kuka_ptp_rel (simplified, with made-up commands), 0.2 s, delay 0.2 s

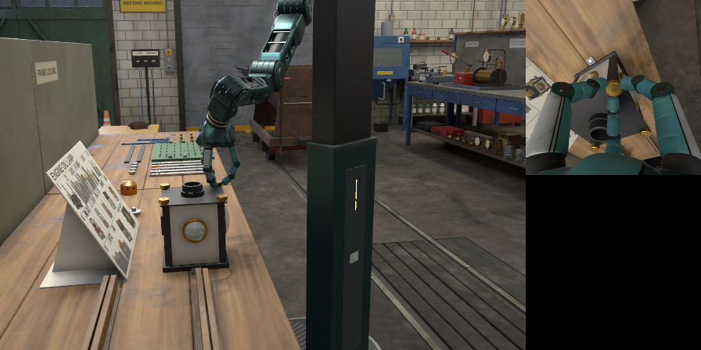R joints -114 49 43 -36 -111 -67, -69 486 185, 0 0 -100, -99 13 0, 22, tips 0 -19 151, 17 10 151, -17 10 151. Torso joints 827. Base. Camera -1084 1362 517, 68 -70 -23, -72 -69 -1

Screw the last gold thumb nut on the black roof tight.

PTP_REL {A1 0.10, A2 -6.58, A3 12.46, A4 1.82, A5 11.53, A6 -23.48}
GRIP(24.1)
